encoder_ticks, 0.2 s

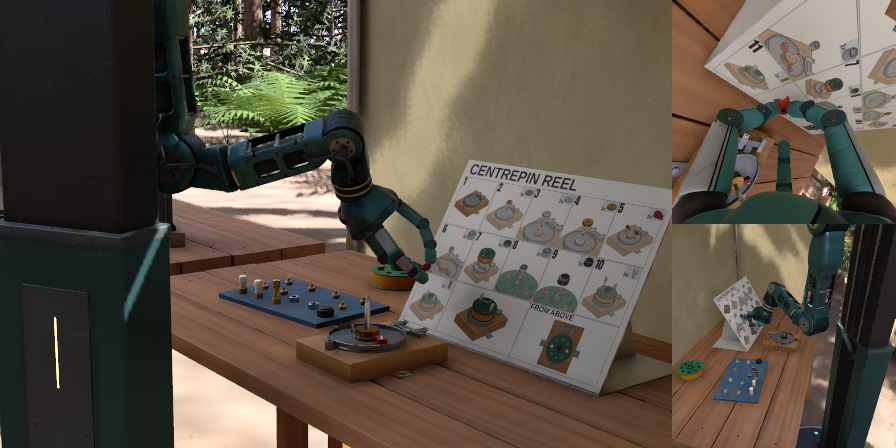R joints 73 -2 110 26 -98 26, 256 -362 120, 31 -64 -71, -33 -77 55, 40, tips 0 -15 152, 12 7 153, -48 28 152. Torso joints 826. Base. Camera -1225 -934 477, 88 43 -18, 44 -90 1
2880,2021,3294,2341,929,2349,40,0,-15,152,12,7,153,-48,28,152,826,0,0,2048

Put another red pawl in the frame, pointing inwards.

2940,1999,3293,2446,989,2448,25,0,-12,151,7,4,150,-48,28,152,826,0,0,2048
